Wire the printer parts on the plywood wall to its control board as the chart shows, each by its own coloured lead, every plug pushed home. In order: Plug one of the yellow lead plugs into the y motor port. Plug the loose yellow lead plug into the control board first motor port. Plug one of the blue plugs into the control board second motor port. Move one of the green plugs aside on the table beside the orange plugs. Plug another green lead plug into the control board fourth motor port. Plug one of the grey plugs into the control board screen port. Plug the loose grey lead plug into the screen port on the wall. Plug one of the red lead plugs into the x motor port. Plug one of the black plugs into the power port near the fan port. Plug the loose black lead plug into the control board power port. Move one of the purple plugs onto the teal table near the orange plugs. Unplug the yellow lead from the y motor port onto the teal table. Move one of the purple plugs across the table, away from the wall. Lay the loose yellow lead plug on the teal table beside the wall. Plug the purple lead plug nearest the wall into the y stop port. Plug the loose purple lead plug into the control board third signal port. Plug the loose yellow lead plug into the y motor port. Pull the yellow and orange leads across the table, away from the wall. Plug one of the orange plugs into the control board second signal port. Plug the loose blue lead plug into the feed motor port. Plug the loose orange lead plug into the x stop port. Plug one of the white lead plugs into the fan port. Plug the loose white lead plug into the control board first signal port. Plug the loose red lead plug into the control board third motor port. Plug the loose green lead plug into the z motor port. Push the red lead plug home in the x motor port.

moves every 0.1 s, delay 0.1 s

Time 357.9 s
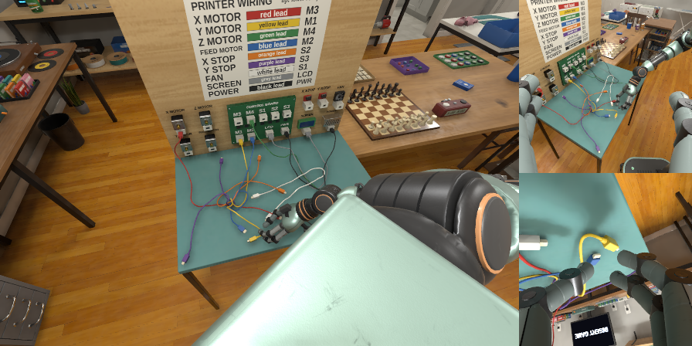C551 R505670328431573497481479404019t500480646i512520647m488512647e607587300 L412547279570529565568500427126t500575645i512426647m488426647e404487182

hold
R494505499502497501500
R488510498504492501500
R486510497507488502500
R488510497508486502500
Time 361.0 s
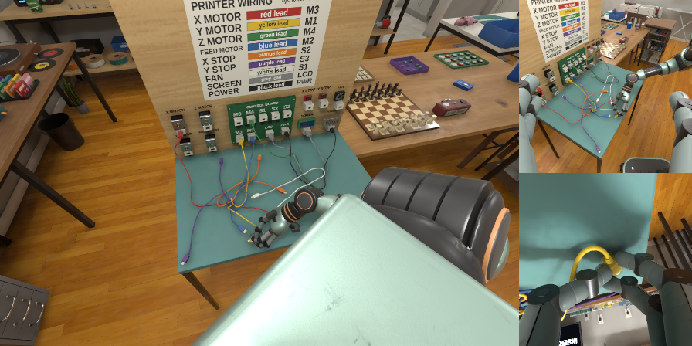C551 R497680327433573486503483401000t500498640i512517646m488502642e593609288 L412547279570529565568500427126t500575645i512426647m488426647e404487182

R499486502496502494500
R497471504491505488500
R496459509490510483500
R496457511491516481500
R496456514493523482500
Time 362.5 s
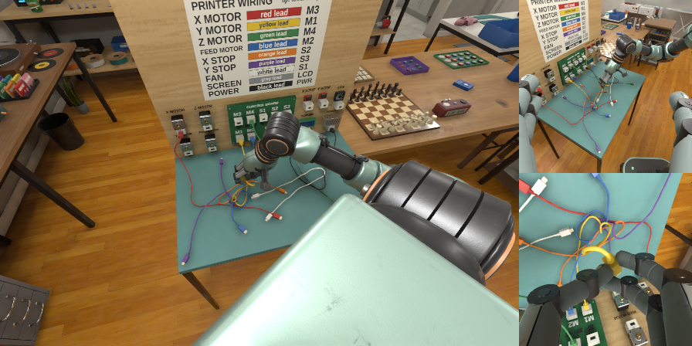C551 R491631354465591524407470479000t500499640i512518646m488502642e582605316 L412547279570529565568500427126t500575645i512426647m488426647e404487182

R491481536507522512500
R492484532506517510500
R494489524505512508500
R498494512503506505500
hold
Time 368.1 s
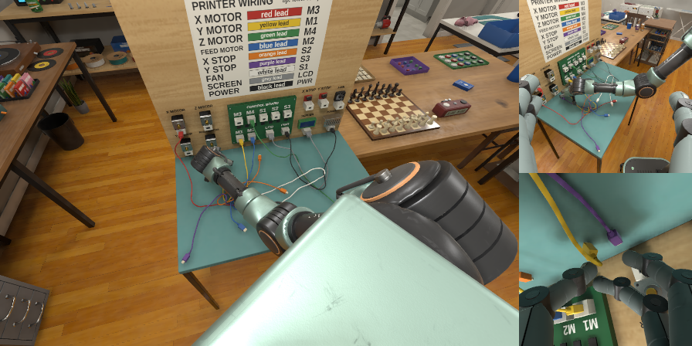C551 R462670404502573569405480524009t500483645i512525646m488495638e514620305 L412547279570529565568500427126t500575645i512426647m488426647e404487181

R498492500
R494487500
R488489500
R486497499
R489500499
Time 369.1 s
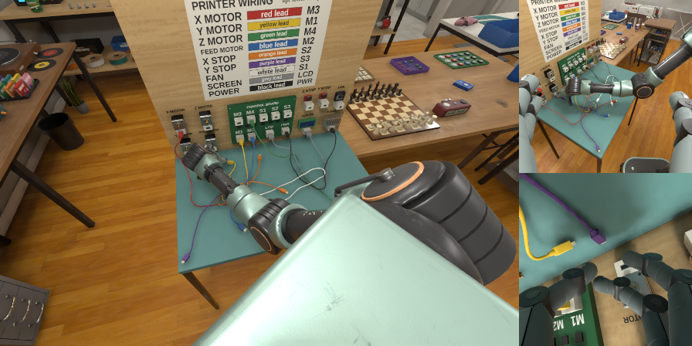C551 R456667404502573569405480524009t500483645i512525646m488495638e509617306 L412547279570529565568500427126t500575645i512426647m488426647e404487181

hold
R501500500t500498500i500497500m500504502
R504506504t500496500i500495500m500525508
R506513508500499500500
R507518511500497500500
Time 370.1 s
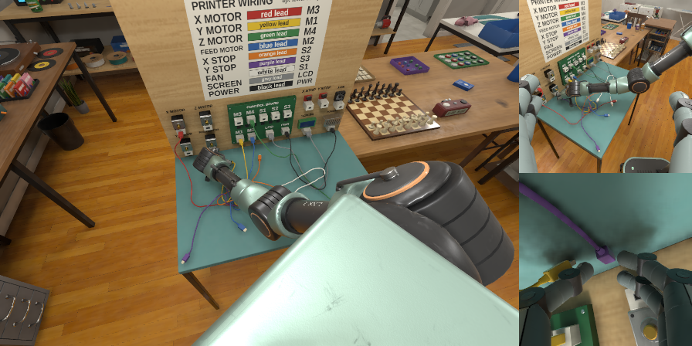C551 R458679411499573569404480519023t500479645i512520646m488519647e509613314 L412547279570529565568500427126t500575645i512426647m488426647e404487181

R501504500
hold
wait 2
Rt500503501i500497501m500496500
Rt500504500i500496500m500495500
Rt500504500i500495500m500495500
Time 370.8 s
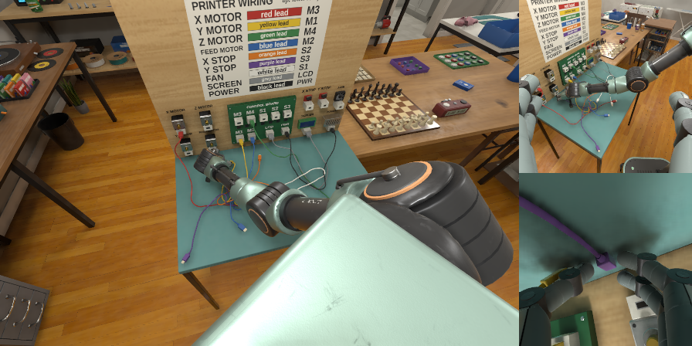C551 R458680412499573569404481519021t500481645i512519647m488518647e508612314 L412547279570529565568500427126t500575645i512426647m488426647e404487181

Rt500505500i500495500m500495500
Rt500505500i500495500m500495500
Ri500494500m500495500
Rt500505500i500494500m500495500
Rt500505500i500493499m500495500
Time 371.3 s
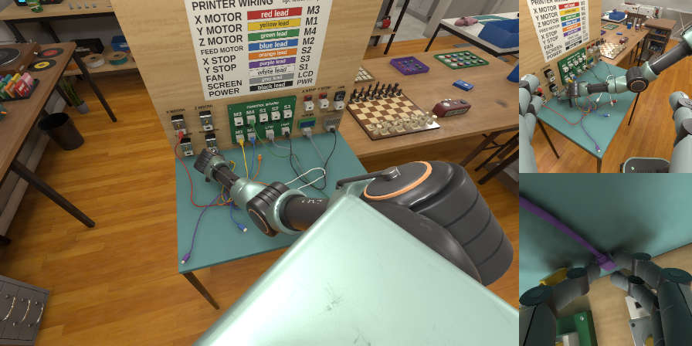C551 R458680412499573569404480519009t500487645i512515647m488511647e508612314 L412547279570529565568500427126t500575645i512426647m488426647e404487181

Rt500499500i500498499m500495500
Rt500505497i500492497m500496498
Rt500517491i500483493m500489494
Rt500527484i500475488m500482489
Rt500527483i500472485m500482489
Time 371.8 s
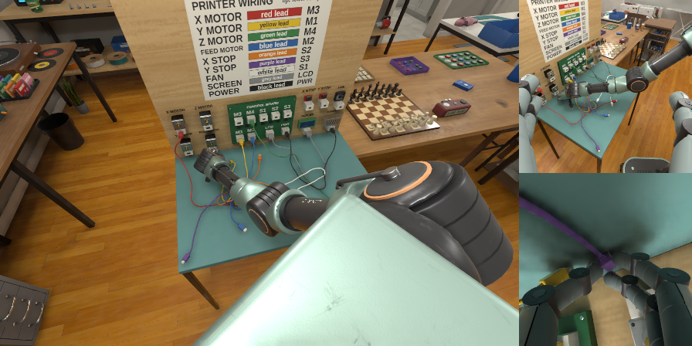C551 R458680412498573569404480519002t500490644i512514647m488504645e508612314 L412547279570529565568500427126t500575645i512426647m488426647e404487181

Rt500524485i500471485m500486492
Rt500523486i500470485
hold
hold
Rm500500498
hold
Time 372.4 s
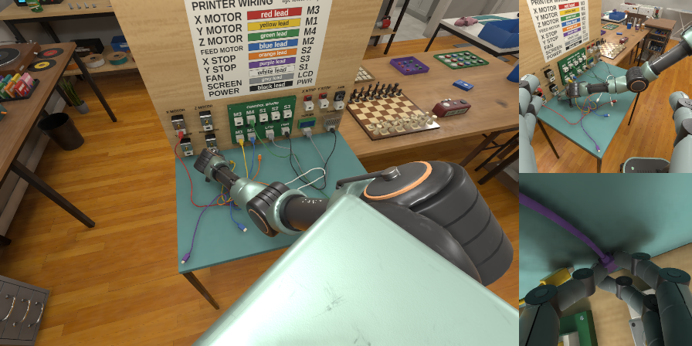C551 R458680412499573569404480519000t500494643i512515648m488498642e508612314 L412547279570529565568500427126t500575645i512426647m488426647e404487181

Rm500499497
Rt500522487
hold
Ri500469484
hold
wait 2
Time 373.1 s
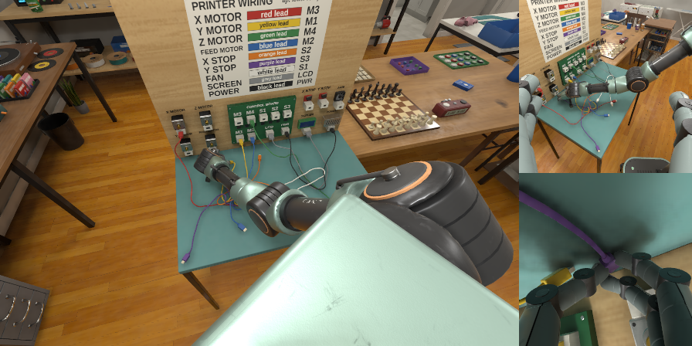C551 R458680412499573569404480519000t500495642i512516648m488501641e508612315 L412547279570529565568500427126t500575645i512426647m488426647e404488182

R499495494498501499500
R497489487496503499500
R495481481495503500500
R494477478494503500500
R494474477494502501500
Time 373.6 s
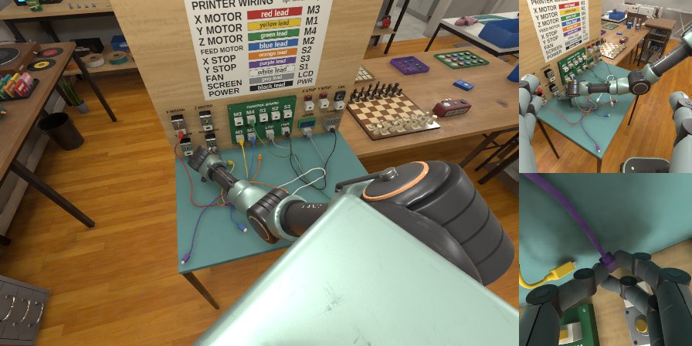C551 R457675406501577564404482523000t500495642i512516648m488501641e509614311 L412547279570529565568500427126t500575645i512426647m488426647e405487181

R495472477494502502500
R496473479494501503500
R497472481494500503500
R498471481495498504500
R499470481495498504500
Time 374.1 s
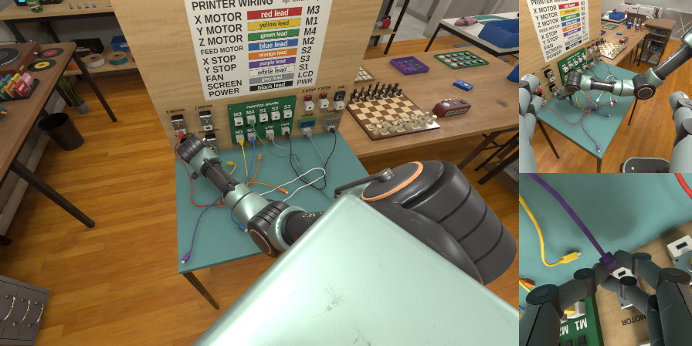C551 R453660394497583555406480526000t500495642i512516648m488501641e510618304 L412547279570529565568500427126t500575645i512426647m488426647e404487181

R501470481495497504500
R503470483496497504500
R506470484497497504500
R507469485498497504500
R508470485499497503500
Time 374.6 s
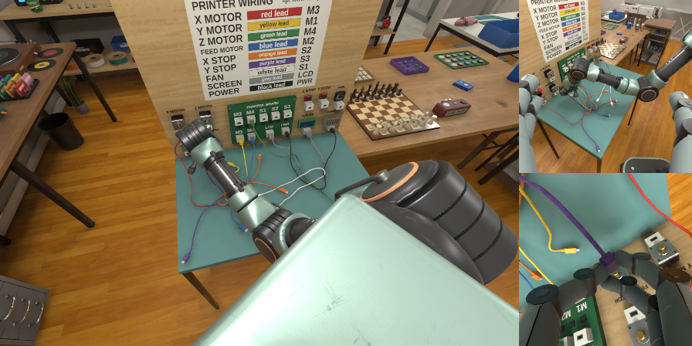C551 R454646385489586550406475523000t500495642i512516648m488501641e512620301 L412547279570529565568500427126t500575645i512426647m488426647e404487181

R509469485499497503500
R510470485500497503500
R512469486501497503500
R513470487502498503500
R514469488503499503500
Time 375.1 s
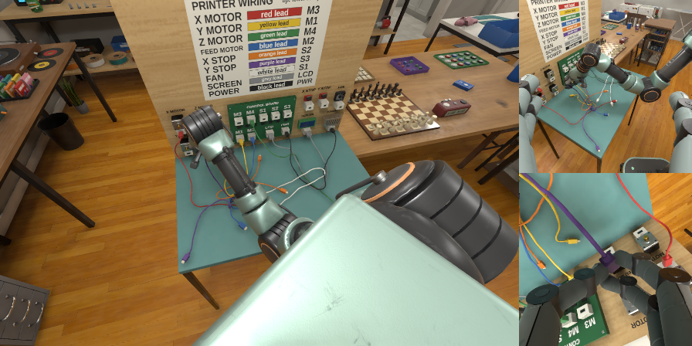C551 R459630378481585549406469517000t500495642i512516648m488501641e515622299 L412547279570529565568500427126t500575645i512426647m488426647e404487181

R514471489504500503500
R515470490505500503500
R516470491506501503500
R516472493506501502500
R514477495505501502500
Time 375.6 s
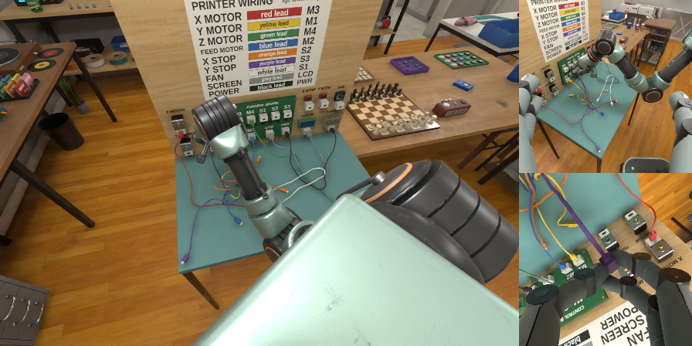C551 R466614372476579557408462514000t500495642i512516648m488501641e518624298 L412547279570529565568500427126t500575645i512426647m488426647e404487182

R511483496504501501500
R507490498503501501500
hold
hold
hold
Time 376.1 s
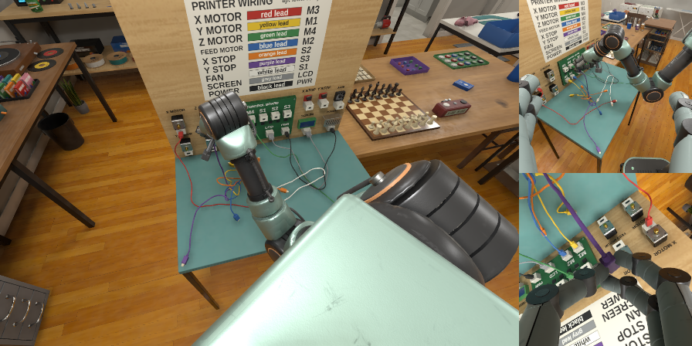C551 R470608371476575561409460513000t500495642i512516648m488501641e519624297 L412547279570529565568500427126t500575645i512426647m488426647e404487182

hold
hold
R512492497505496494500
R524486495510493487500
R533483496513492481500
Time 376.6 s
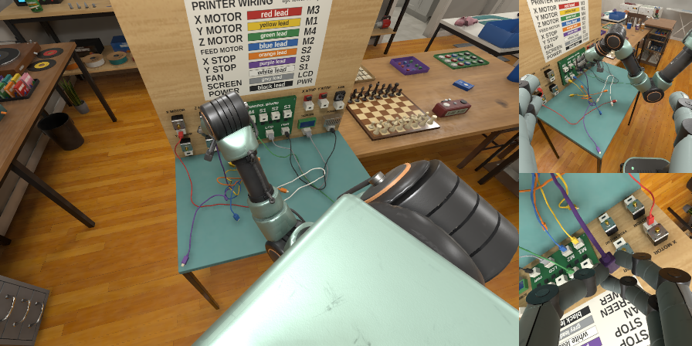C551 R473606371478574564407465508000t500495642i512516648m488501641e519624297 L412547279570529565568500427126t500575645i512426647m488426647e404487181

R536483500512494478500
R537483503511498476500
R537485504509502476500
R533488503506504480500
R527490501503505484500
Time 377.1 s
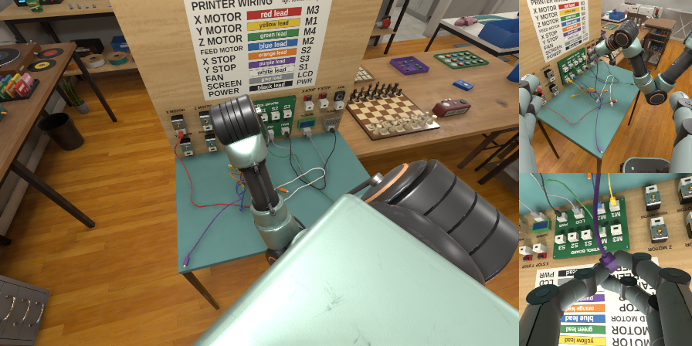C551 R491598372502565576400504499000t500495642i512516648m488501641e519626293 L412547279570529565568500427126t500575645i512426647m488426647e404487182

R517494500502504491500
R507497500501502496500
hold
hold
hold
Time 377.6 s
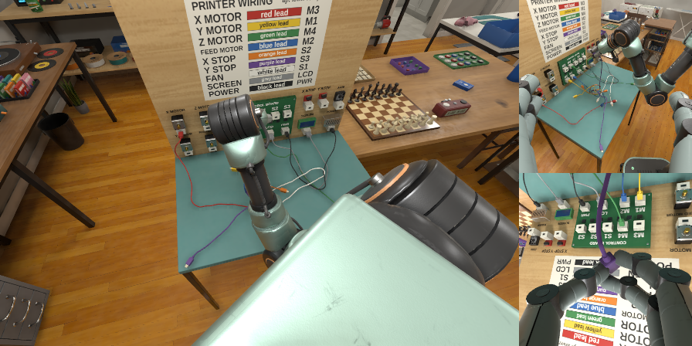C551 R497596372512562577401515503000t500495642i512516648m488501641e518625292 L412547279570529565568500427126t500575645i512426647m488426647e404487182

hold
hold
hold
hold
hold
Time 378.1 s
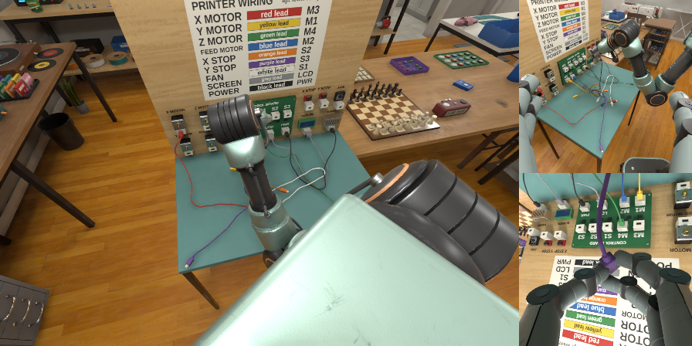C551 R497596372512562577401515503000t500495642i512516648m488501641e517625292 L412547279570529565568500427126t500575645i512426647m488426647e404487182

hold
hold
hold
hold
hold
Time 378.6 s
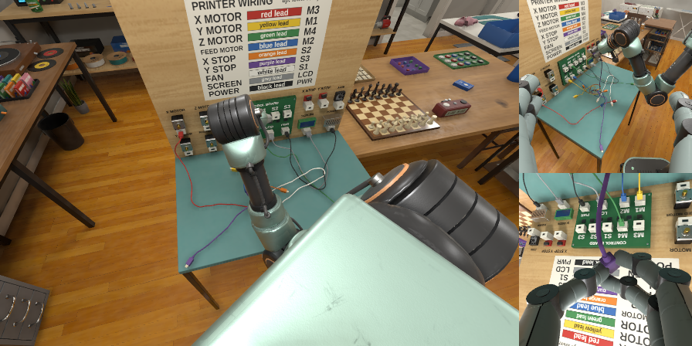C551 R497596372512562577401515503000t500495642i512516648m488501641e517625292 L412547279570529565568500427126t500575645i512426647m488426647e404487182

hold
hold
hold
hold
hold
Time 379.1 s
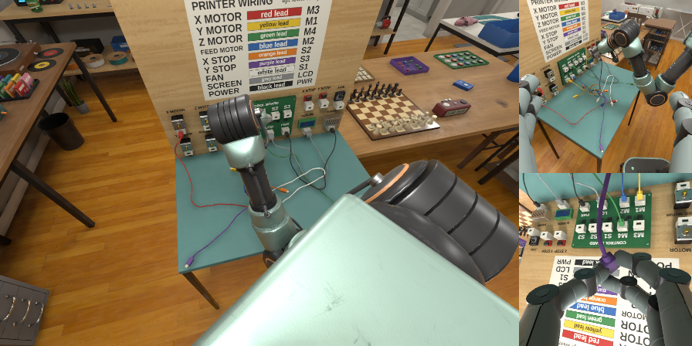C551 R497596372512562577401515503000t500495642i512516648m488502641e517625292 L412547279570529565568500427126t500575645i512426647m488426647e404487182

hold
hold
hold
hold
hold
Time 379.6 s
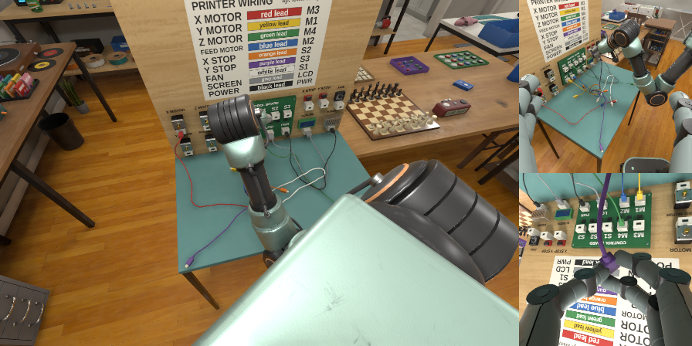C551 R497596372512562577401515503000t500495642i512516648m488502641e517625292 L412547279570529565568500427126t500575645i512426647m488426647e404487182

hold
hold
hold
hold
hold
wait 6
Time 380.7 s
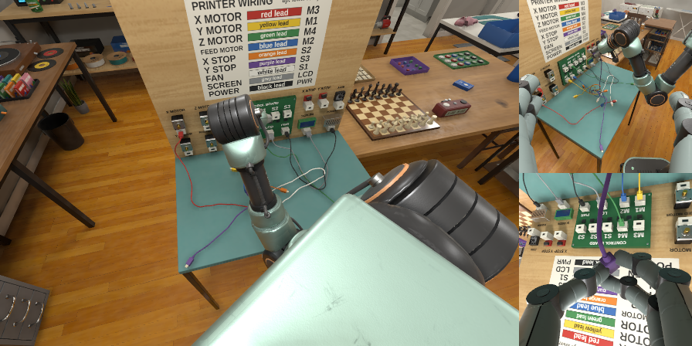C551 R497596372512562577401515503000t500495642i512516648m488502641e517625292 L412547279570529565568500427126t500575645i512426647m488426647e404487182

hold
hold
hold
hold
hold
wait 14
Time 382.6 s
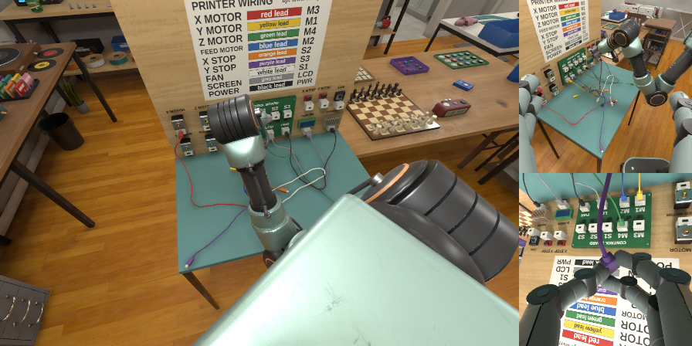C551 R497596372512562577401515503000t500495642i512516648m488502641e517625292 L412547279570529565568500427126t500575645i512426647m488426647e404487182

hold
hold
hold
hold
hold
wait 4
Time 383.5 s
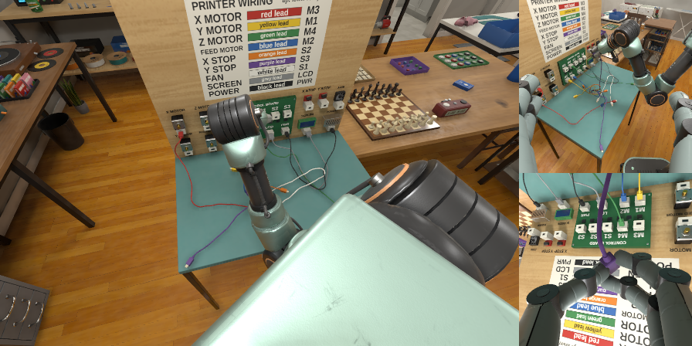C551 R497596372512562577401515503000t500495642i512516648m488502641e517625292 L412547279570529565568500427126t500575645i512426647m488426647e404487182

hold
hold
hold
hold
hold
hold
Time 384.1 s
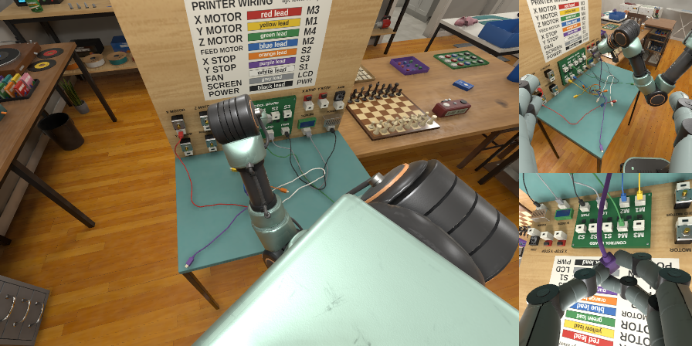C551 R497596372512562577401515503000t500495642i512516648m488502641e517625292 L412547279570529565568500427126t500575645i512426647m488426647e404487182

hold
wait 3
R509485507505506499500
R517471514509512498500
R521461514512516498500
R522457510513517500500
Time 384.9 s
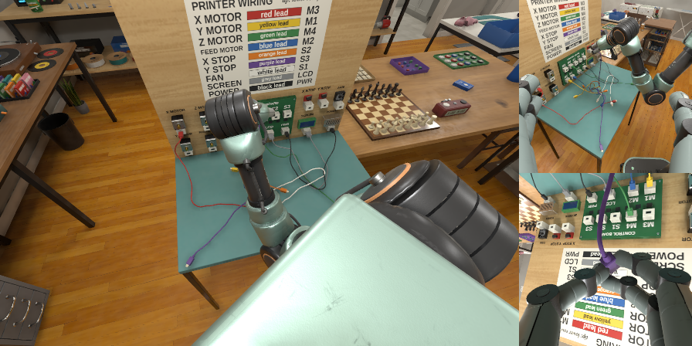C551 R500590375519557580402516512000t500495642i512516648m488502641e516624296 L412547279570529565568500427126t500575645i512426647m488426647e404487182

R520459506512515501500
R519463505512513501500
R512477503508508500500
R506491501
hold
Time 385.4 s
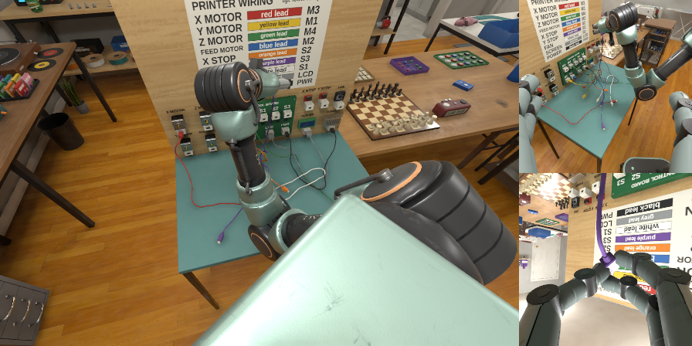C551 R510571379539541583408510538000t500495642i512516648m488502641e509618304 L412547279570529565568500427126t500575645i512426647m488426647e404487181

hold
hold
hold
hold
hold
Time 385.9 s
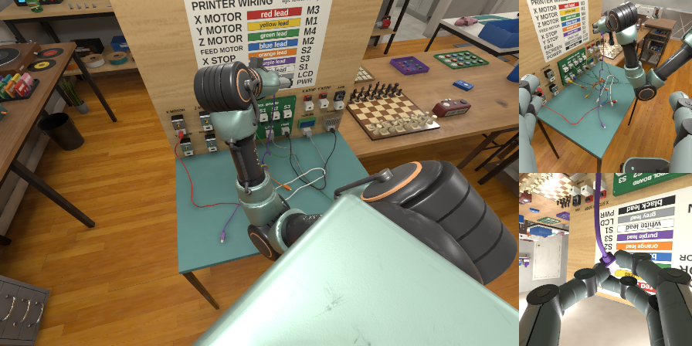C551 R510571379539540583408510539000t500495642i512516648m488502641e509619303 L412547279570529565568500427126t500575645i512426647m488426647e404487181

hold
hold
hold
hold
hold
